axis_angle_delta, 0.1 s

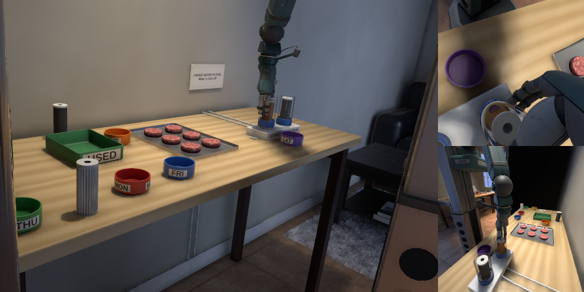R 412 -437 119, 7 -59 -80, -10 80 -60, 69, tips 16 5 124, 21 90 125, 4 89 125. Camera -28 836 361, 41 -86 -30, -88 -46 11

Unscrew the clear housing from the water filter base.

position: -0.1 0.0 0.0; rotation: 0.00 0.00 1.00 5.0; gripper: 5.4; thumb: 0.0 1.8 0.0; index: 0.0 -1.3 0.0; middle: 0.1 -0.7 -0.1
